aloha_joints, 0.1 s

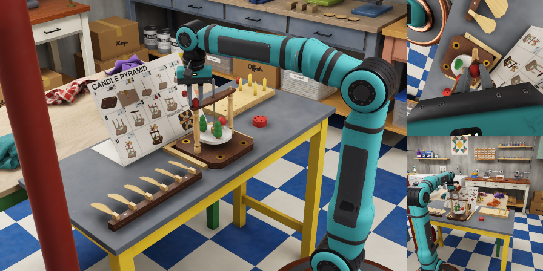R joints -9 -7 97 0 90 54, 581 85 216, 0 0 -100, 71 70 0, 21. Base. Camera -463 1129 904, 61 -63 -48, -73 -68 -3
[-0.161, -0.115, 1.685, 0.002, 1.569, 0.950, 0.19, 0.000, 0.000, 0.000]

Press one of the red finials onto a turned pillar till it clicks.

[-0.161, -0.115, 1.686, 0.002, 1.569, 0.950, 0.35, 0.000, 0.000, 0.000]
